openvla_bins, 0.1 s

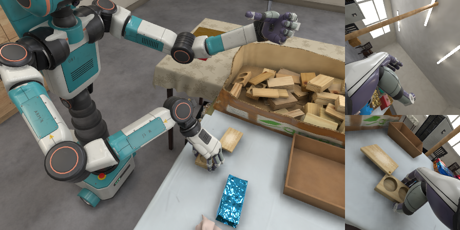R 116 143 778, 0 70 72, 88 34 -34, 53, tips 14 12 123, 22 80 123, 4 80 123, -12 81 120, -28 74 108. L 229 -237 558, -76 10 -64, -63 -38 68, 84, tips 15 2 122, 21 -97 121, 4 -97 123, -12 -97 119, -28 -96 101. Camera 673, -1 -70 -71

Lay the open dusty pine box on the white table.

128 125 125 128 128 128 150 128 128 128 128 129 128 128 129 128 128 128 128 128 128 128 128 128 128 128 128 128 232 128 128 128 128 128 128 128 128 128 128 128 128 128 128 128
